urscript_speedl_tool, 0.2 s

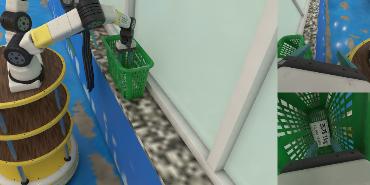R -26 879 1327, -2 100 -1, -92 -2 -40, 51. L -233 719 1192, 38 73 -57, -92 31 -22, 110. Camera 1758, 4 64 77, 100 -6 0

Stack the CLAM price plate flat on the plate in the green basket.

speedl(in_tool([-0.001, -0.013, -0.212, 0.13, 0.02, 0.01]), a=5) # right
rq_move(138) # right
speedl(in_tool([0.000, 0.000, 0.000, 0.00, 0.00, 0.00]), a=5) # left
rq_move(0) # left
